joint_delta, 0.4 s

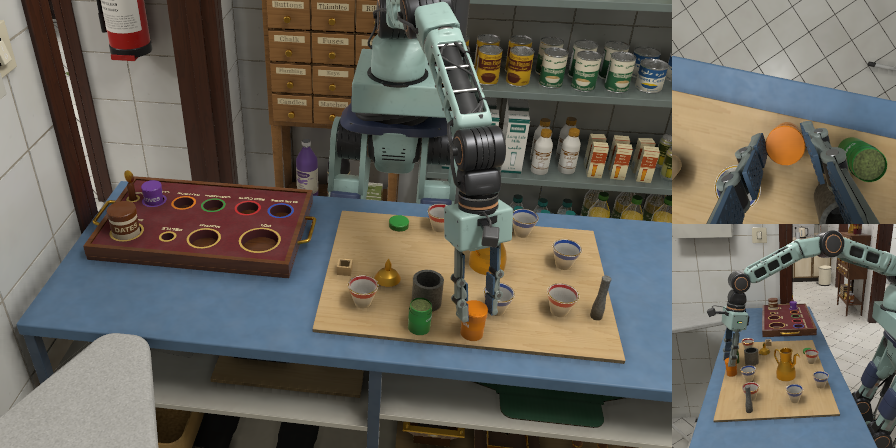R joints -10 64 10 49 -8 55 -9, 737 188 80, 19 9 -98, 45 -90 0, 42. Torso joints 417. Base. Camera 1681 76 904, -81 -11 -58, -14 99 0

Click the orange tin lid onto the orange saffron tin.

R500501500496500504499510
